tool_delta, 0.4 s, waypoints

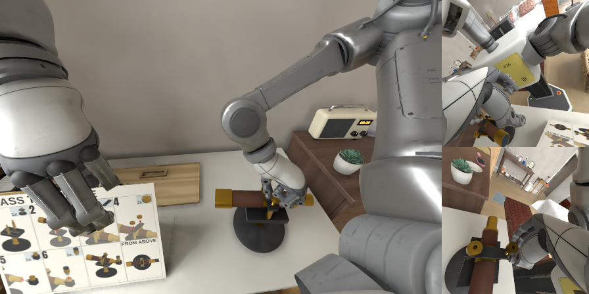R 142 336 211, 0 100 0, 91 0 -42, 19, tips 16 33 134, 27 70 135, 7 67 135, -11 47 60. L -179 184 113, 0 100 0, -66 0 75, 59, tips 12 -14 134, 26 -89 135, 7 -89 135, -11 -44 72. Base. Head -21 39. Camera 587, 0 63 78, 100 0 0

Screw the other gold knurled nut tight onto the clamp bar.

R497498515496501500485t503521493i498487496m500492497r500500500 L500501500500500500501t500500500i500500500m500500500r501500500 B500500500 E500500
